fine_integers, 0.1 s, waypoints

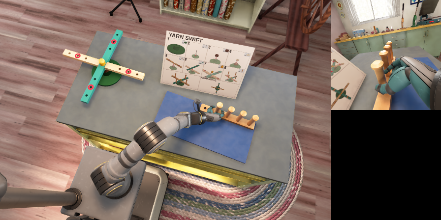R 519 -363 80, 80 -20 -57, -25 -97 0, 22, tips 13 15 104, 13 63 105, 5 37 62. Base. Camera 44 -230 1184, 34 10 -94, 27 -96 0
51934,-36336,8025,26647,-3386,13938,2211,1266,1521,10448,1276,6329,10525,513,3654,6224,0,0,0

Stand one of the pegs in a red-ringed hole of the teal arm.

52254,-36458,7763,26696,-3231,13999,2161,1275,1583,10489,1272,6171,10525,512,3659,6239,-13,-18,4
